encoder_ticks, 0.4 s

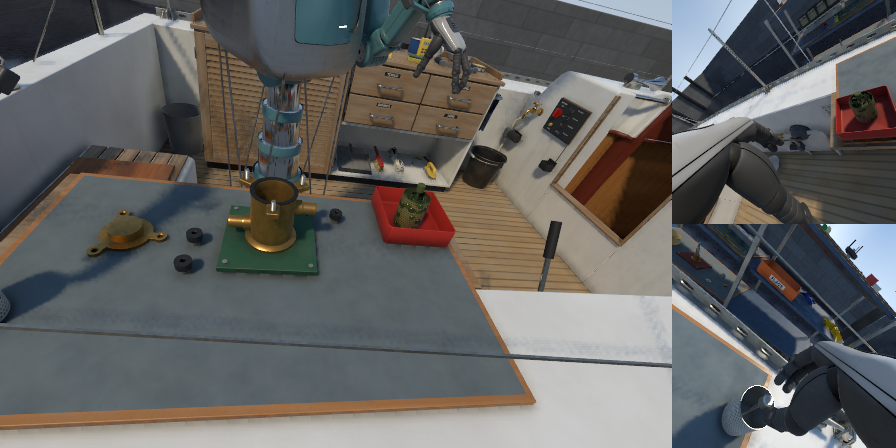R joints -30 52 38 75 47 -45 22, 252 -738 162, 0 0 -100, 63 -78 0, 31, tips 15 24 124, 24 70 125, 6 70 125. L joints 6 7 -15 143 -4 -107 15, 369 179 285, 0 0 -100, -100 0 0, 96, tips 15 12 123, 21 -106 124, 4 -106 125. Torso joints 374. Base. Camera 720 -654 464, -43 65 -63, 73 66 19
1711,2635,2482,2900,2585,1536,2296,31,15,24,124,24,70,125,6,70,125,2121,2124,1874,3672,2007,829,2221,96,15,12,123,21,-106,124,4,-106,125,374,0,0,2048

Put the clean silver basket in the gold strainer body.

1722,2639,2474,2875,2592,1546,2287,31,15,23,124,24,69,125,6,70,125,2121,2123,1874,3671,2007,828,2221,96,15,12,123,21,-106,124,4,-106,125,374,0,0,2048
